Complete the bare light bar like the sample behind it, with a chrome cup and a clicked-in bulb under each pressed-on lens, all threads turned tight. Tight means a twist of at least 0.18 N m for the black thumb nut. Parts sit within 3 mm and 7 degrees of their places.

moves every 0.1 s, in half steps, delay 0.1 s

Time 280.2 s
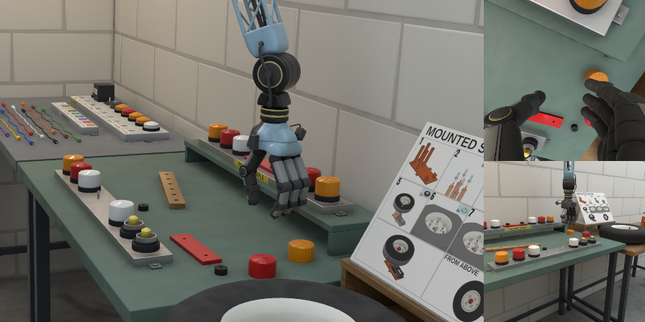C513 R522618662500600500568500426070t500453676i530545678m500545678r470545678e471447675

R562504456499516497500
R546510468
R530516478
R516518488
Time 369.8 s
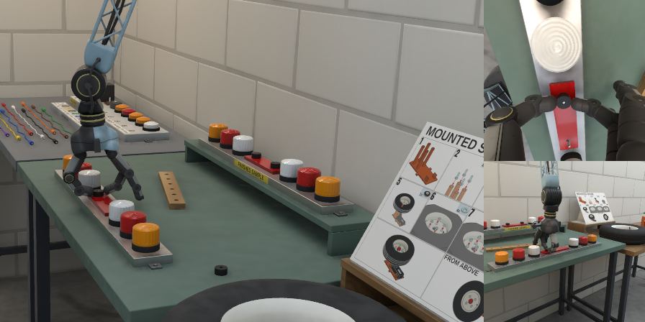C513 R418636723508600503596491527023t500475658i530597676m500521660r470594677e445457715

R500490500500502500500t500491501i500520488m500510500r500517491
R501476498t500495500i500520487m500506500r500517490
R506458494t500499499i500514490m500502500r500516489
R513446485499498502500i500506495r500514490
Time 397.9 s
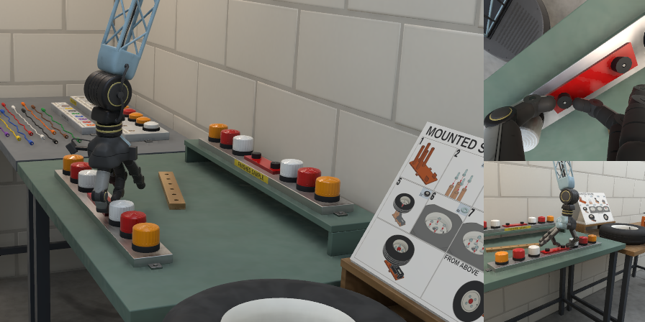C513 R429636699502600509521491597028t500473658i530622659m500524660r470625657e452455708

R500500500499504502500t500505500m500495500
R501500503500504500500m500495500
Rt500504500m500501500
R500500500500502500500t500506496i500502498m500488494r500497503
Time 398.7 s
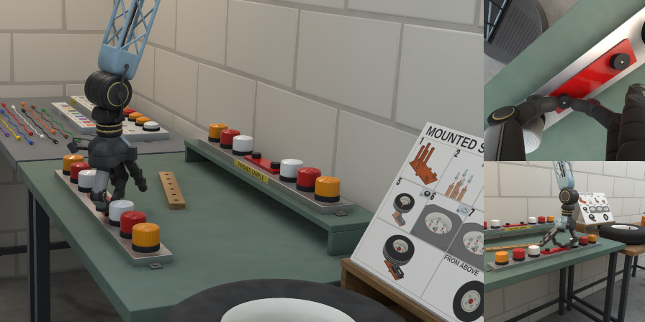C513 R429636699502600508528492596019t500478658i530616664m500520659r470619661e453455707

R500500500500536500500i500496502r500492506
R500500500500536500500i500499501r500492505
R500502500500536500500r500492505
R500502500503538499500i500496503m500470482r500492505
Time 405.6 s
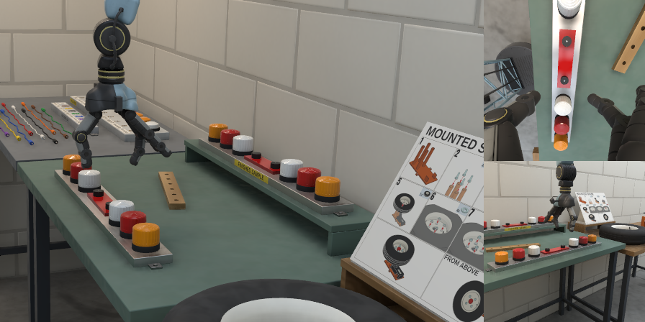C513 R429607698500600500590500543089t500443676i530624657m500555678r470625657e452425698

done
